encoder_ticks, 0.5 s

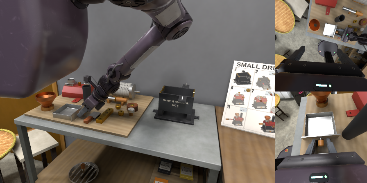R joints 77 17 -126 77 -8 10 -108, 495 69 30, 8 67 -74, 99 -12 0, 36. L joints 138 40 -130 109 -73 31 152, 462 212 352, 0 0 -100, 0 -100 0, 110. Torso joints 835. Base. Camera -243 -282 439, 92 12 -36, 14 -99 2
2920,2245,609,2924,1954,2165,814,36,3621,2499,574,3293,1214,2405,3774,110,835,0,0,2048

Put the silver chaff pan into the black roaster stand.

2938,2257,613,2948,1944,2161,821,0,3621,2500,574,3294,1214,2405,3775,110,835,0,0,2048
